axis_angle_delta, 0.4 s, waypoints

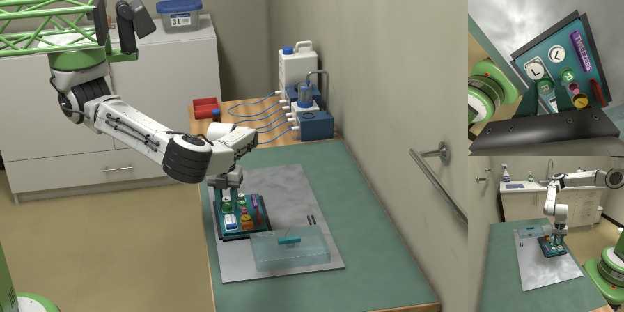R 673 28 846, 0 0 -100, 95 -32 0, 34. Base. Camera 598 -1555 1861, 6 88 -47, 99 -10 -7

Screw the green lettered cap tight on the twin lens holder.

position: 0.2 0.0 0.0; rotation: 0.00 0.00 1.00 43.5
base: 0.0 0.0 0.0
